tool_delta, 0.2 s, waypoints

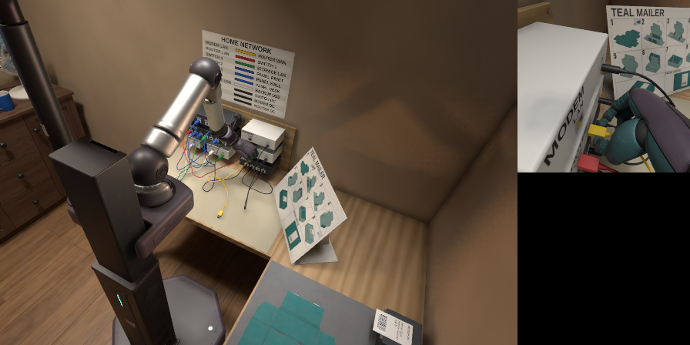R 45 852 1138, 28 86 43, 85 -2 -52, 7, tips 13 32 123, 16 62 125, 7 45 63, -10 43 56, -22 42 51. Base. Camera 997, 6 64 76, 100 -9 0

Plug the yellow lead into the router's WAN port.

R499500499500500500506t501495500i499504499m500499503r500499503l500499503 B500500500
